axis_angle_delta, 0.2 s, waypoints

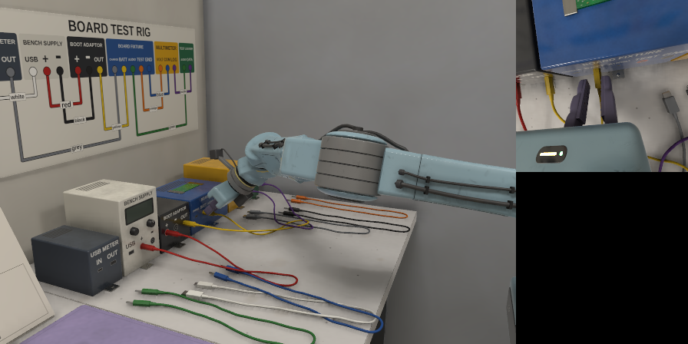R 808 -71 58, 71 1 -71, 2 -100 1, 19. Base. Camera 279 797 393, 42 -88 -24, -90 -43 0

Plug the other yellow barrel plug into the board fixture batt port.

position: -2.1 -1.1 1.8; rotation: 0.07 -0.06 1.00 1.7
base: 0.0 0.0 0.0
